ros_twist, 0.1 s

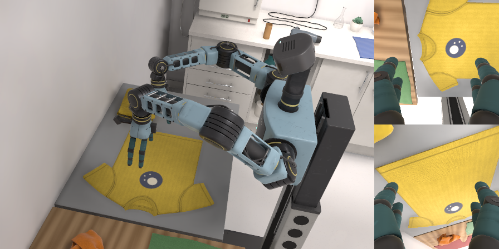R 529 -176 122, -10 31 -95, -95 24 18, 112, tips 19 -66 131, 19 66 131, -19 66 131, -19 -66 131. L 510 156 243, 0 0 -100, 0 -100 0, 112, tips 19 66 131, 19 -66 131, -19 -66 131, -19 66 131. Base. Camera 274 1063 1152, 8 -76 -64, -98 -18 10

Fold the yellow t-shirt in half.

right_twist: {linear: {x: 0.063, y: -0.022, z: 0.039}, angular: {x: -0.52, y: -0.24, z: 0.48}}
right_gripper: {position: 0.112}
right_thumb: {thumb_x: 0.000, thumb_y: 0.000, thumb_z: 0.000}
right_index: {index_x: 0.000, index_y: 0.000, index_z: 0.000}
right_middle: {middle_x: 0.000, middle_y: 0.000, middle_z: 0.000}
right_ring: {ring_x: 0.000, ring_y: 0.000, ring_z: 0.000}
left_twist: {linear: {x: -0.001, y: 0.003, z: 0.000}, angular: {x: 0.00, y: 0.00, z: 0.00}}
left_gripper: {position: 0.112}
left_thumb: {thumb_x: 0.000, thumb_y: 0.000, thumb_z: 0.000}
left_index: {index_x: 0.000, index_y: 0.000, index_z: 0.000}
left_middle: {middle_x: 0.000, middle_y: 0.000, middle_z: 0.000}
left_ring: {ring_x: 0.000, ring_y: 0.000, ring_z: 0.000}
cmd_vel: {linear: {x: 0.000, y: 0.000}, angular: {z: 0.00}}
